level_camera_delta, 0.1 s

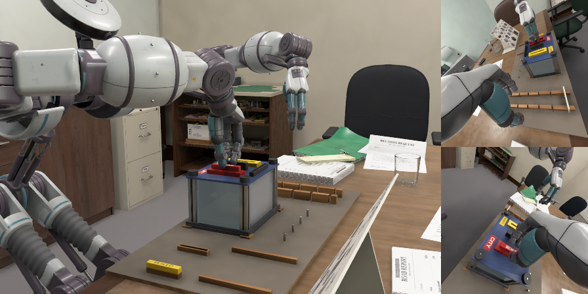R 10 291 1203, 0 100 1, 44 -1 90, 19, tips 21 38 153, 34 78 155, 10 78 155. L 222 253 1517, 0 100 0, -3 0 100, 62, tips 22 -17 153, 34 -99 155, 9 -99 155. Base. Camera 1223, 0 21 98, 100 1 0

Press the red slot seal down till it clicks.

R500493500499501500501t500500500i500500499m499500500 L500500500500500500499t500500500i500500500m500500500 B500500500
